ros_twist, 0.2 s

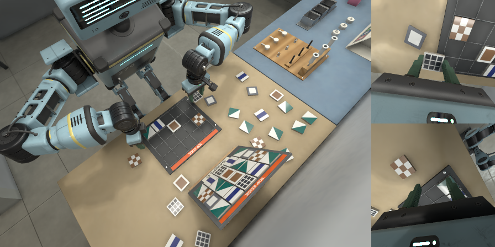R 435 -205 52, 0 0 -100, -88 47 0, 62. L 440 104 64, 1 0 -100, -6 -100 0, 47. Base. Camera 800 -210 774, -36 24 -90, 65 75 -7

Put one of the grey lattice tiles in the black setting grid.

right_twist: {linear: {x: 0.037, y: -0.058, z: 0.000}, angular: {x: -0.04, y: 0.00, z: 1.50}}
right_gripper: {position: 0.062}
left_twist: {linear: {x: -0.027, y: -0.195, z: -0.002}, angular: {x: 0.02, y: -0.01, z: 0.08}}
left_gripper: {position: 0.042}
cmd_vel: {linear: {x: 0.000, y: 0.000}, angular: {z: 0.00}}
